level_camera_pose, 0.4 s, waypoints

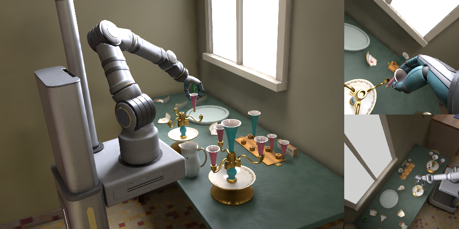R 54 507 1403, 0 99 10, 96 -3 27, 18, tips 13 23 104, 21 53 105, 5 53 105. Base. Camera 761, -3 38 92, 100 7 0
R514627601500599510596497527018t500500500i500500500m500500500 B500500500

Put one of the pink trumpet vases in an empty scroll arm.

R496625622501600509596496527003t501509498i498494498m501497499
